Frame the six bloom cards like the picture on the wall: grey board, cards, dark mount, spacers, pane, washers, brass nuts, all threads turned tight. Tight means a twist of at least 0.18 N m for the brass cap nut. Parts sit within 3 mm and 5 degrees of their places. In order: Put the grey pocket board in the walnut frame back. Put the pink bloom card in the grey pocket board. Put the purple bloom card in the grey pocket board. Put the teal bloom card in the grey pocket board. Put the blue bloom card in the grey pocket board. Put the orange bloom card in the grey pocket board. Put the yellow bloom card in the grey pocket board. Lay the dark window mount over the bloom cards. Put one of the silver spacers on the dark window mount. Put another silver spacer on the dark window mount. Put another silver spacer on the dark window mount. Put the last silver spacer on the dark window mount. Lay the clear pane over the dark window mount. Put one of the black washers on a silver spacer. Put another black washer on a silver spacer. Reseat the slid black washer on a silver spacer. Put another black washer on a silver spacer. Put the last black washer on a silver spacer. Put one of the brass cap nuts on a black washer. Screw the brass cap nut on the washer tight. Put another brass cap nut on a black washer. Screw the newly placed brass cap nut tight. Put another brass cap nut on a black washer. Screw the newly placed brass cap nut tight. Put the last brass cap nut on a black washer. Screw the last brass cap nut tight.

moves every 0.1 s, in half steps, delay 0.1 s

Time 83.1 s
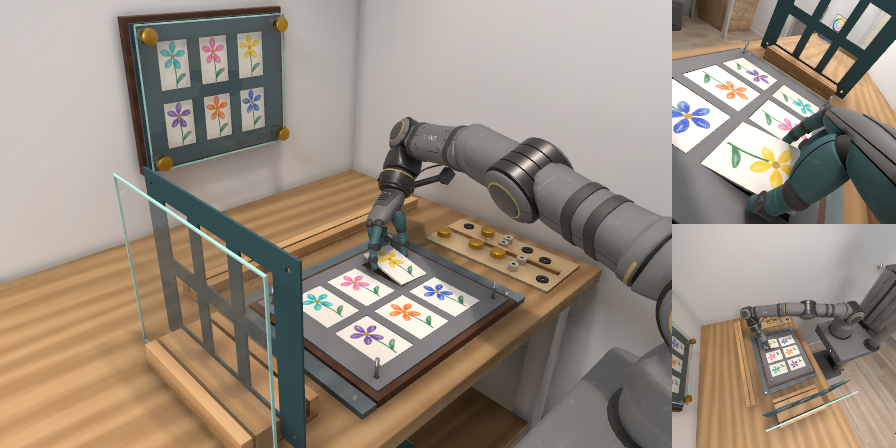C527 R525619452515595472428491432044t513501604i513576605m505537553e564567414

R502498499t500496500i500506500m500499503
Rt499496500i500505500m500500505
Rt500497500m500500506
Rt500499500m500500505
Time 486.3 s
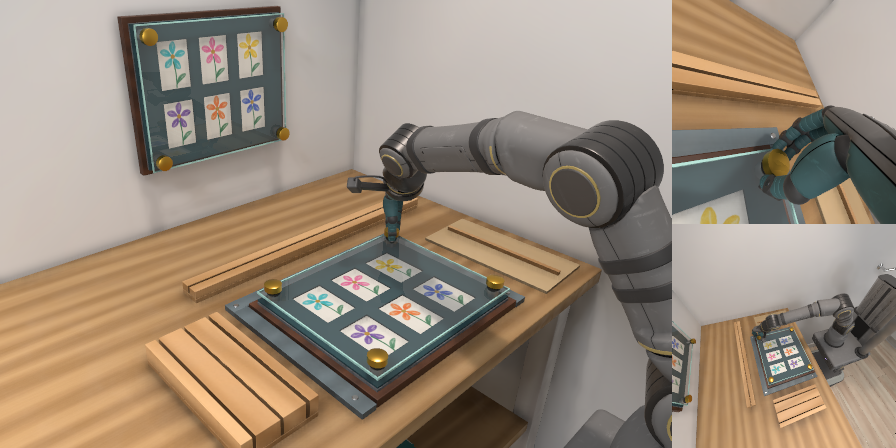C527 R528615469500600499495502600026t512520604i519559605m505557605e573547380

R499498503503392501500
R499498503503396501500
R499498503501394502500
R499498503499384503500
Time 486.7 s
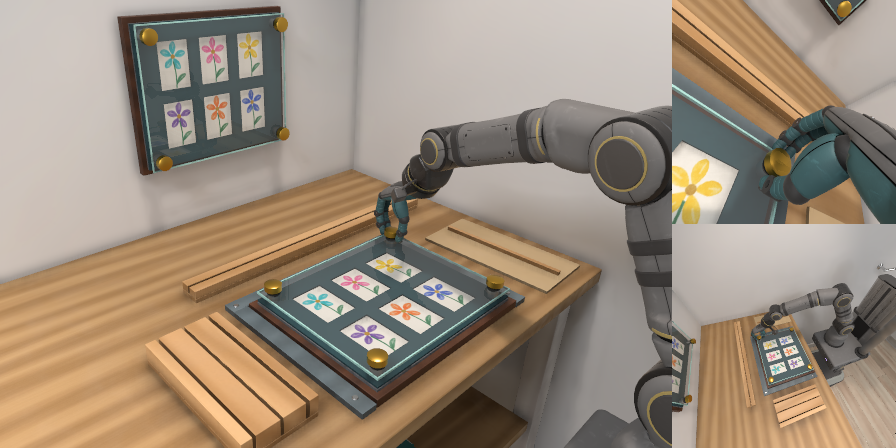C527 R528615469501600500439501579026t512519604i519558605m505559605e583547386

R498496504499374503500
R498496501498368504500i500499500
R499498503498366504500
R501498502498372504500
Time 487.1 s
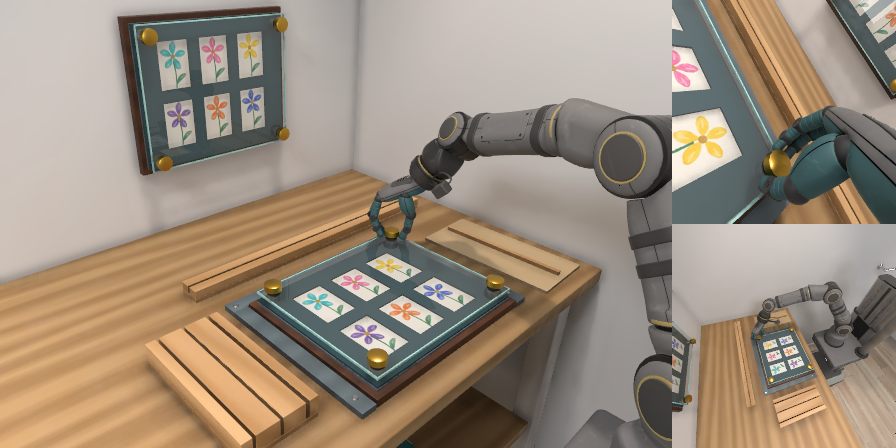C527 R528615469502600500405502532027t512519604i519558605m505559605e588552396

R501500502499378503500
R503500501499408503500i500501500
hold
R504502500500478500500
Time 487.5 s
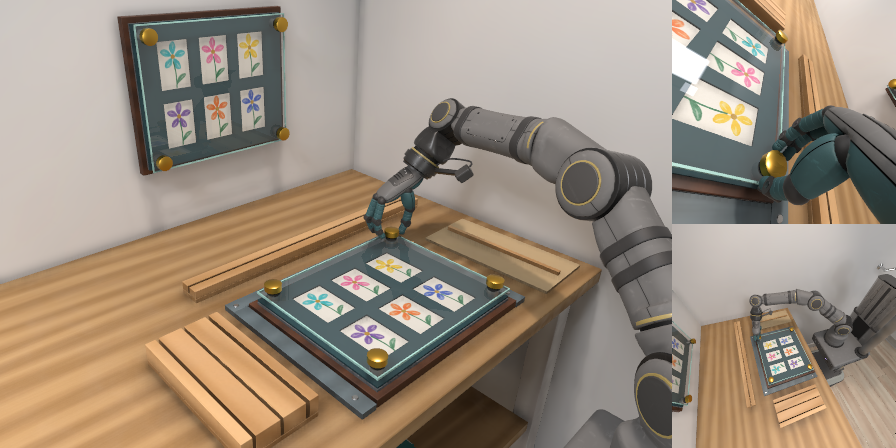C527 R527614470500600500406500465027t512519604i519558605m505559605e584568411

R502500499
R500500500500498500500
Ri501500500
hold
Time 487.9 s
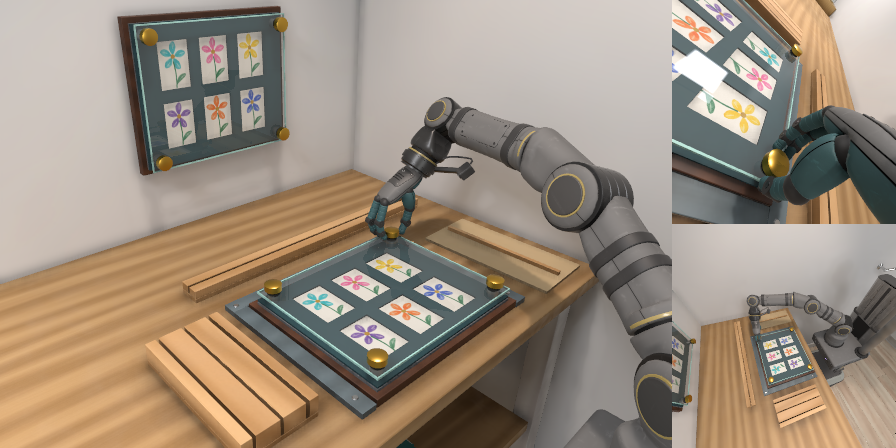C527 R528615470500600500410500456028t512519604i519559605m505559605e583572413

hold
Rt500503500i500498500m500497500
Rt500509500i500492500m500492500
Rt500504500i500497500m500498500
Rt501509498i499497499m500498499
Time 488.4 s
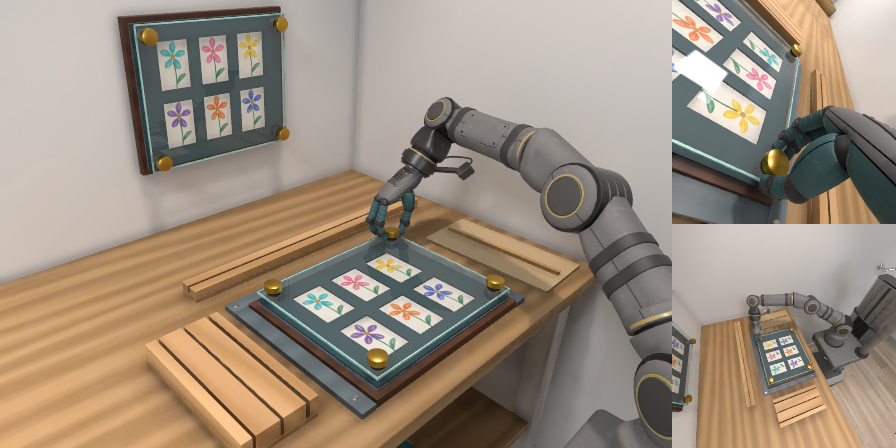C527 R528615470500600500410500456021t512522605i520556605m505555605e583573413

R500500500500502500500t503519494i498494498m500494497
R500500500500504500500t503526489i498489496m500490495
R499498498500520500500t503524491
R499498498500536500500t504525491i499486496m500488496
